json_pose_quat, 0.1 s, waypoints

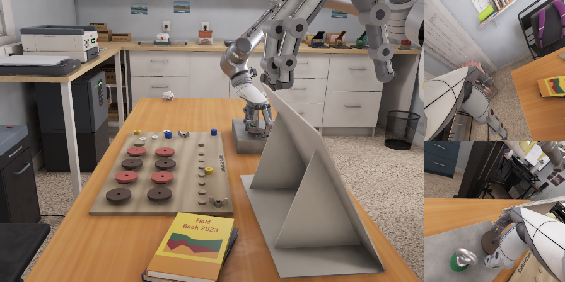R 385 -465 66, 0 0 -100, -35 94 0, 61, tips 12 12 134, 26 89 136, 7 89 135, -11 46 61. L 638 284 388, 0 0 -100, -100 0 0, 104, tips 9 10 133, 25 -112 135, 6 -113 135, -11 -113 131. Base. Camera 864 626 453, -27 -90 -34, -96 28 2
{"right": {"position": [0.385, -0.465, 0.066], "rotation": [0.000, 0.176, -0.984, -0.001], "gripper": 0.061, "thumb": [0.012, 0.012, 0.134], "index": [0.026, 0.089, 0.136], "middle": [0.007, 0.089, 0.135], "ring": [-0.011, 0.046, 0.061]}, "left": {"position": [0.638, 0.284, 0.388], "rotation": [0.001, 0.707, -0.707, -0.001], "gripper": 0.104, "thumb": [0.009, 0.010, 0.133], "index": [0.025, -0.112, 0.135], "middle": [0.006, -0.113, 0.135], "ring": [-0.011, -0.113, 0.131]}, "base": [0.000, 0.000, 0.000]}

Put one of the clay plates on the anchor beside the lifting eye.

{"right": {"position": [0.385, -0.465, 0.093], "rotation": [0.001, 0.170, -0.985, 0.000], "gripper": 0.062, "thumb": [0.012, 0.011, 0.134], "ring": [-0.011, 0.044, 0.070]}, "left": {"rotation": [0.001, 0.707, -0.707, 0.000]}}
